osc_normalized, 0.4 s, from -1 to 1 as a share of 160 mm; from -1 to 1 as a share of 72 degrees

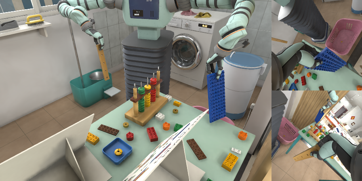R 378 -166 956, -4 8 -100, 34 94 7, 6, tips 13 27 104, 15 45 104, 6 45 104. L 465 447 921, 25 25 -93, 58 73 36, 1, tips 13 -31 104, 21 -45 105, 8 -45 104. Base. Camera 1231 370 1320, -78 -30 -55, -34 94 -3

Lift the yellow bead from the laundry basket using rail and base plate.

[0.000, 0.000, 0.000, 0.000, 0.000, 0.000, 1.00, 0.000, 0.000, 0.000, 0.000, 0.000, 0.000, 0.000, 0.000, 0.000, -0.029, 0.014, 0.101, -0.081, 0.047, 0.143, 1.00, 0.000, 0.000, 0.000, -0.001, 0.001, -0.010, 0.002, -0.018, 0.007, 0.000, 0.000, 0.000]
